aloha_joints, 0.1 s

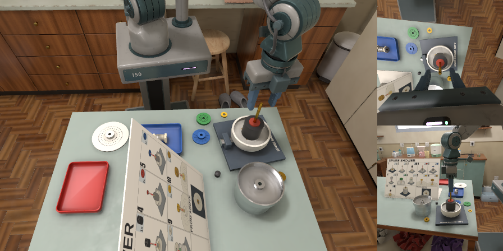R joints -23 26 6 95 -3 59 29, 523 243 180, 1 0 -100, -3 100 0, 47. Torso joints 526. Base. Camera 892 -24 627, -59 13 -80, 20 98 1
[-0.403, 0.458, 0.108, 1.654, -0.059, 1.023, 0.504, 0.43, 0.526, 0.000, 0.000, 0.000]

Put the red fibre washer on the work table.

[-0.406, 0.499, 0.104, 1.695, -0.065, 0.941, 0.510, 0.43, 0.526, 0.000, 0.000, 0.000]
